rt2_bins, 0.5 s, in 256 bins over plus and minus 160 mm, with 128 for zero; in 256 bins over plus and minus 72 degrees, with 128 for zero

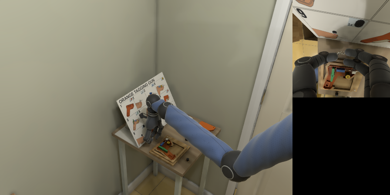R 727 -656 34, 0 0 -100, -23 -97 0, 16, tips 0 -21 158, 15 19 160, -15 17 159. Base. Camera 372 378 1056, 30 -78 -56, -94 -35 -1

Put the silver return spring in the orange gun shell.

0 125 127 132 128 128 126 233 128 128 128 128 128 128 128 128 128 128 128 128
